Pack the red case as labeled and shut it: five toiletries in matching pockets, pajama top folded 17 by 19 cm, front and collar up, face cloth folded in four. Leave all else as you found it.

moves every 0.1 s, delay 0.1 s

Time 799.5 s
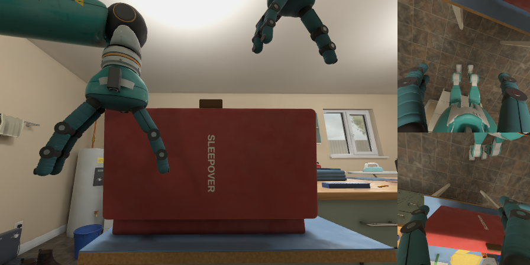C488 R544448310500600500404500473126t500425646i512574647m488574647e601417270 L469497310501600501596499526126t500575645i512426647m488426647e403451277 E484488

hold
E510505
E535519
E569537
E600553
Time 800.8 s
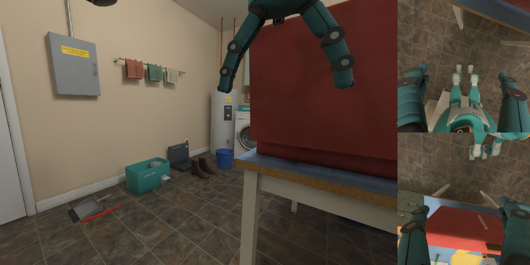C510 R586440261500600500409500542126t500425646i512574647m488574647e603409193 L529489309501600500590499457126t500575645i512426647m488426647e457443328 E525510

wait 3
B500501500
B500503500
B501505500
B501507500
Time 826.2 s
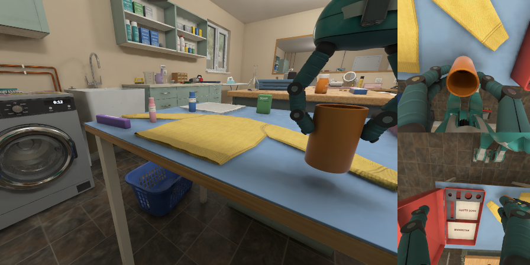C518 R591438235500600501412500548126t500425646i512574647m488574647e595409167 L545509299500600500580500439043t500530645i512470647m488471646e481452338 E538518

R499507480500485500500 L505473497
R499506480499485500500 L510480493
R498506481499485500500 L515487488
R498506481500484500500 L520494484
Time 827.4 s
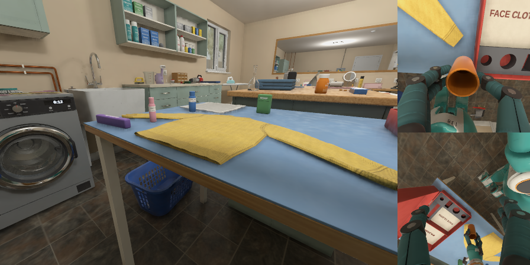C518 R589446209500600501402500481126t500425646i512574647m488574647e599425146 L570498281500600500580500439043t500530645i512470647m488471646e506445322 E538518

R499506483499484500500e488505482 L525500480
R500507486499484500500e490506485 L525500480
R500509489500485500500e493507488 L525501481
R500509492500485500500e493505489 L526499481
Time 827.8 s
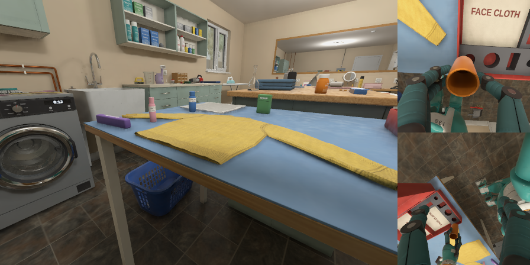C518 R589449202500600500409500458126t500425646i512574647m488574647e595427138 L581498272500600500580500439043t500530645i512470647m488471646e516445312 E538518

R500509494500485500500e492503491 L526499481
R500510496500485500500e495505493 L525500481
R501510496500485500500 L524501481
R501510496500485500500 L521505484
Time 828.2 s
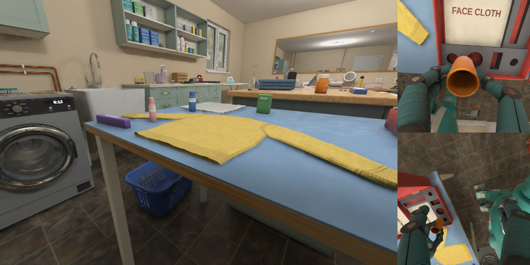C518 R589454199500600500423500436126t500425646i512574647m488574647e592430134 L593498263500600499580500439043t500530645i512470647m488471646e526446296 E538518

R500510497500485500500 L517510488
R500508498500487500500 L510515493
R500506498500490500500 L503517497
R500504498500493500500 L500513500
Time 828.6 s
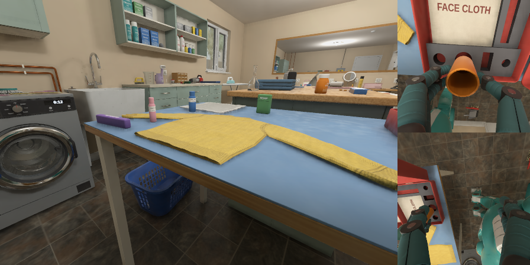C518 R589458198500600500437500423126t500425646i512574647m488574647e592433132 L598503259500600500580500439043t500530645i512470647m488471646e529450290 E538518

R500503499500496500500 L500508500
L500504500
hold
hold
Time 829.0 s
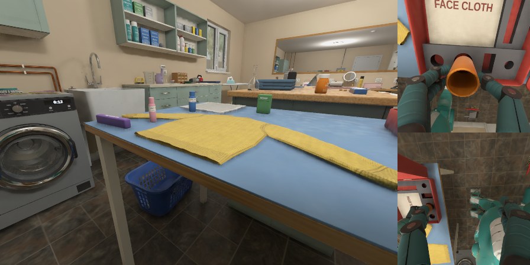C518 R589458198500600500440500420126t500425646i512574647m488574647e591434131 L598506259500600500580499439043t500530645i512470647m488471646e529451290 E538518

hold
L500500500
L500502500
L500504500
L500506500501500500500
L500509500
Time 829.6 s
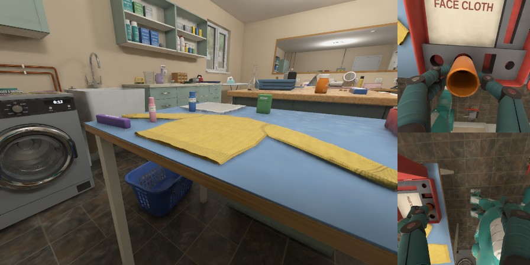C518 R589458198500600500439500420126t500425646i512574647m488574647e591434131 L598507259500600500580499439043t500530645i512470647m488471646e529451290 E538518

L500511500
L499511500
L499511500
L500511501
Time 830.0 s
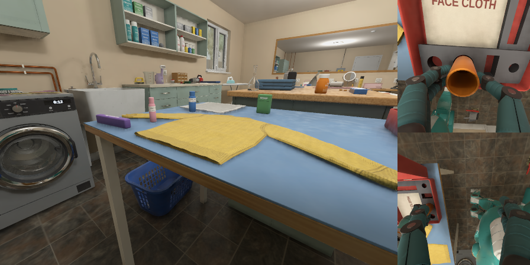C518 R589458198500600500439500420126t500425646i512574647m488574647e591434131 L598511259500600501580500439043t500530645i512470647m488471646e530454291 E538518

L500511500
L500509500
L500507500
L500505500
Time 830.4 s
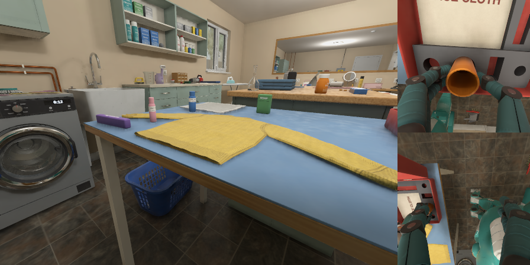C518 R589458198500600500439500420126t500425646i512574647m488574647e591434131 L598516260500600500580500439043t500530645i512470647m488471646e530456291 E538518

L500503500
hold
hold
Lt500494499i500506499m500505499
Lt500498500i500502500m500502500
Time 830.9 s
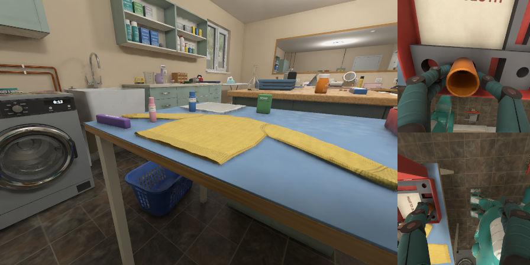C518 R589458198500600500439500420126t500425646i512574647m488574647e591434131 L598517260500600500580500439043t500530645i512470647m488471646e530457291 E538518

Lt500501500i500499500m500499500
Lt500502500i500498500m500498500
Lt500503500i500496500m500496500
Lt500504500i500495500m500495500
Lt500508500i500492500m500492500
